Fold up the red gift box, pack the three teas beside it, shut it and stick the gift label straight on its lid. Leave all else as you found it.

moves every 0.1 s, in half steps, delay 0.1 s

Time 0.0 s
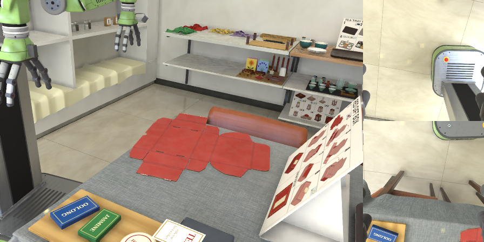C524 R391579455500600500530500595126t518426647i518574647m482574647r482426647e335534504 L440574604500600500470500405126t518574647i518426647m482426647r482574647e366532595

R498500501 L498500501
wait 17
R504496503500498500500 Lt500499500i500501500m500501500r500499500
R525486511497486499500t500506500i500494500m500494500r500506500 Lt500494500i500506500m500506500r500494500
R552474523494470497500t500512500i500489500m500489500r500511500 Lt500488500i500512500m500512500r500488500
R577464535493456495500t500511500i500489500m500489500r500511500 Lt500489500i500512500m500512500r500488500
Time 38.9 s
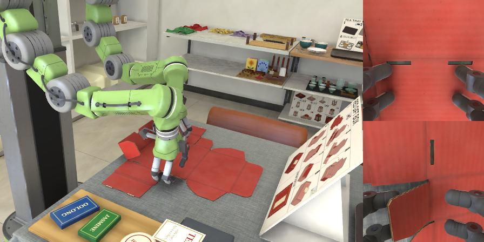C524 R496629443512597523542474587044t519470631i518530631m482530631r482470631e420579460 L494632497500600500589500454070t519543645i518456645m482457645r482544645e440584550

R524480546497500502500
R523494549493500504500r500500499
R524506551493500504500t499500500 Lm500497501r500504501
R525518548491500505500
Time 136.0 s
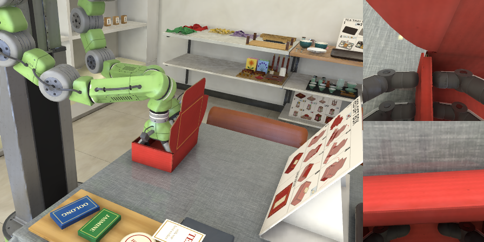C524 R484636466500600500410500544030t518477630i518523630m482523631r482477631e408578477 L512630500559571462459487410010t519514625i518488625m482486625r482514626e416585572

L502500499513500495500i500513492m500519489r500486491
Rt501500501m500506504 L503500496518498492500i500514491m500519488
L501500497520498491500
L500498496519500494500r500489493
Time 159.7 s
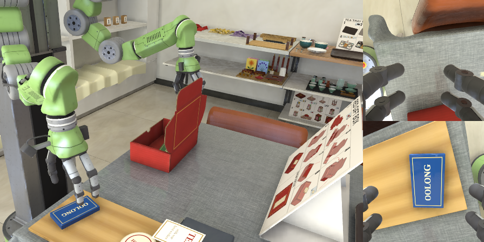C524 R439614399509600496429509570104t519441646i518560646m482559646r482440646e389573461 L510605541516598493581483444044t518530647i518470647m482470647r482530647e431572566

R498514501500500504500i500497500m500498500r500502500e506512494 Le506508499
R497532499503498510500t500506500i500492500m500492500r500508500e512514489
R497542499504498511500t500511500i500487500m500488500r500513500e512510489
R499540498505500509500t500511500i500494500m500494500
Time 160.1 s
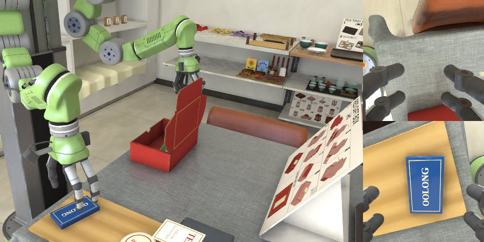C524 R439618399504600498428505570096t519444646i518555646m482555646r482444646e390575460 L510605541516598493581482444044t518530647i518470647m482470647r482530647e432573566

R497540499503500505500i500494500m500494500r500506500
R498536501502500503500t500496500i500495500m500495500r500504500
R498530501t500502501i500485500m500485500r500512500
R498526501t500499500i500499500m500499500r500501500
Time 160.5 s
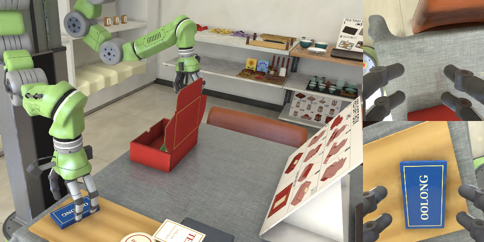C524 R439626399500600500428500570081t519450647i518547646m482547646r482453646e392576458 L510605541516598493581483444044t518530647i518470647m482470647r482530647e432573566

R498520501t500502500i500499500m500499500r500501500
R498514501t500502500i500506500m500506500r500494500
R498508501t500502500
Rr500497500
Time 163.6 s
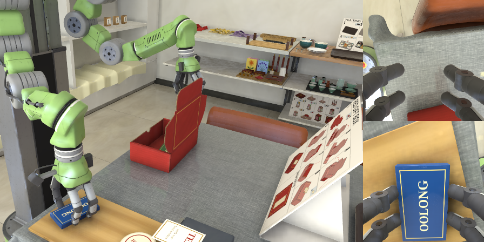C524 R438631399500600500428500570052t519466646i518534646m482534646r482466646e391579459 L510605541516598493581483444044t518530647i518470647m482470647r482530647e432573566

R498462501496500493500
R501434506493504488500
R505412518493508483500
R523416540496524484500
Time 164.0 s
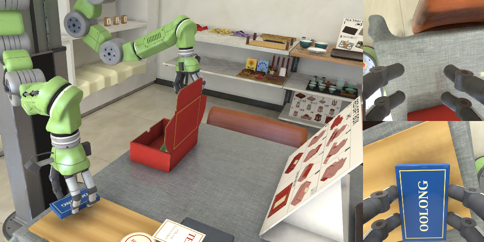C524 R439621399506600496430507571051t519466646i518534646m482534646r482466646e390577460 L510605541516598493581483444044t518530647i518470647m482470647r482530647e432573566

R547442572500546488500
R567470595507562492500
R575488605509568492500
R576496606510570494500
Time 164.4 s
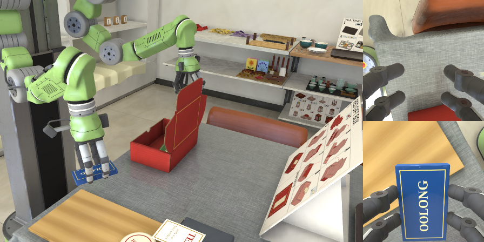C524 R450610414513599493459512590051t519466646i518534646m482534646r482466646e389577466 L510605541516598493581483444044t518530647i518470647m482470647r482530647e432573566

R574498607510572494500
R574496607510572494500
R574496607510570494500
R573496610510564494500
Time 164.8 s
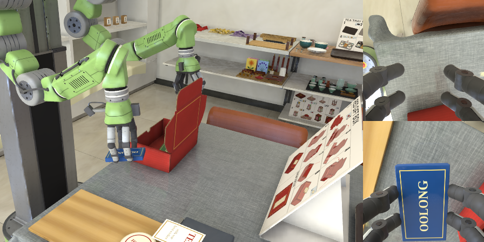C524 R465610436513599492509507599051t519466646i518534646m482534646r482466646e394581471 L510605541516598493581483444044t518530647i518470647m482470647r482530647e432573566

R572498611509554495500
R567500611508538498500
R562502610508520502500e546484525 Le502502499
R553504603506508503500e546480525
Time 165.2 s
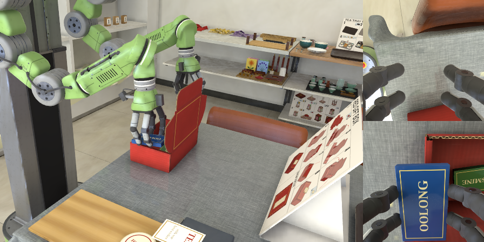C524 R480610459512599493542502591051t519466646i518534646m482534646r482466646e403582476 L510605541516598493581483444044t518530647i518470647m482470647r482530647e432573566

R545504592505502504500e544486526
R537504578e541492523
R531500563504498503500e536492519 Le500494500
R519500542e525494511
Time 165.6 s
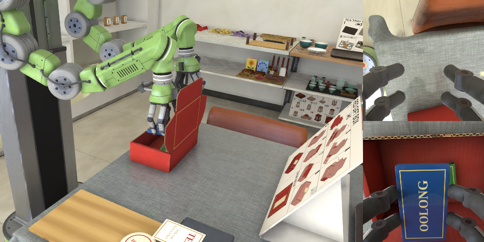C524 R489611477508600495544501590051t519466646i518534646m482534646r482466646e412578481 L510605541516598493581483444044t518530647i518470647m482470647r482530647e432574566

R508500518e512496505
R500500504e503500501
Re502500499
hold
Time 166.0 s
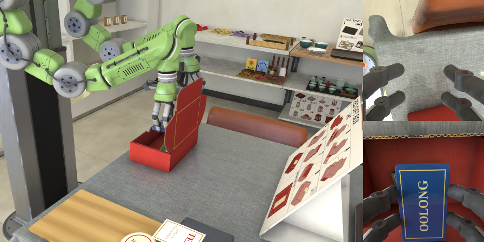C524 R492611481508600496544500590051t519466646i518534646m482534646r482466646e415577483 L510605541516598493581483444044t518530647i518470647m482470647r482530647e432573566

R497498499
hold
R496498497
hold
hold
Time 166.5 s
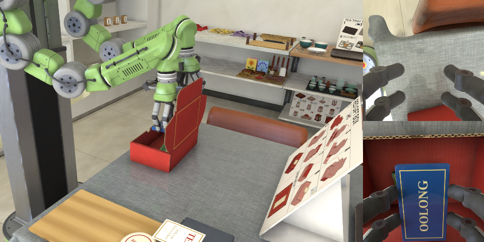C524 R491611481508600496544500590051t519466646i518534646m482534646r482466646e415577483 L510605541516598493581483444044t518530647i518470647m482470647r482530647e432573566

hold
R497530499503500510500
R499560498507500517500
R500570500507500512500
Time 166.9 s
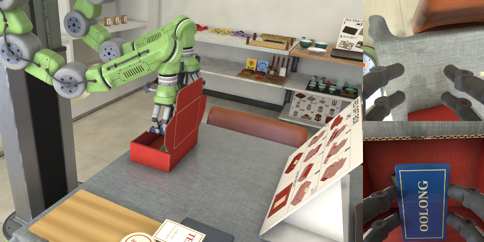C524 R491615481503600497544501590051t519466646i518534646m482534646r482466646e415578482 L510605541516598493581483444044t518530647i518470647m482470647r482530647e432573566

R500562500
R497548499
R496532500
R496514500
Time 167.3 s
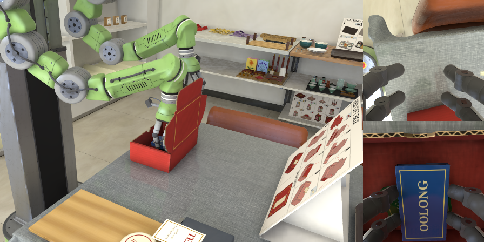C524 R491628481500600500544500590051t519466646i518534646m482534646r482466646e416581482 L510605541516598493581483444044t518530647i518470647m482470647r482530647e432573566

R497504499
hold
hold
Rt500513497i500481495m500481495r500519496
Rt500504499i500493499m500493499r500506499
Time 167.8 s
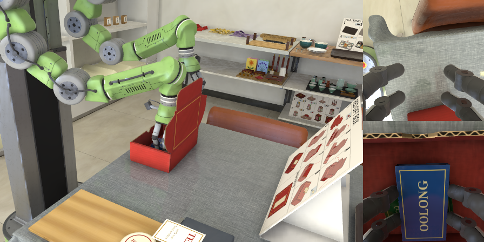C524 R491629481500600500544500590052t519466646i518534646m482534646r482466646e415582482 L510605541516598493581483444044t518530647i518470647m482470647r482530647e432573566

Rt500499500i500501500m500501500r500499500
Rt500499500i500501500m500501500r500499500
Rt500499500i500502500m500502500r500499500
Rt500498500i500502500m500502500r500499500
Rt500495500i500505500m500505500r500495500
Rt500489500i500511500m500511500r500488500
Rt500485500i500515500m500515500r500484500
Rt500486500i500515500m500515500r500485500
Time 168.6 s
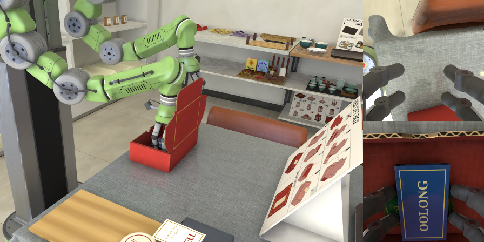C524 R491629481500600500544500590062t519461646i518539646m482539646r482461646e415582482 L510605541516598493581483444044t518530647i518470647m482470647r482530647e432573566

hold
hold
hold
hold
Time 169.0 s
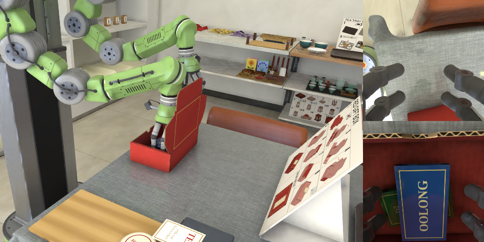C524 R491629481500600500544500590094t519445646i518555646m482555646r482445646e415582482 L510605541516598493581483444044t518530647i518470647m482470647r482530647e432573566

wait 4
R498494501
R498472501498500497500
R497446499495500491500
R493418492492500486500
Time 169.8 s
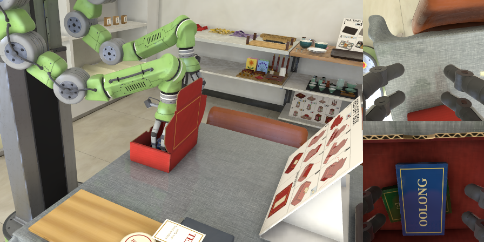C524 R491627481501600499544500590094t519445646i518555646m482555646r482445646e415582482 L510605541516598493581483444044t518530647i518470647m482470647r482530647e432573566

R485406481490500483500
R468426447492500486500
R453460412496500493500
R445484393499500498500
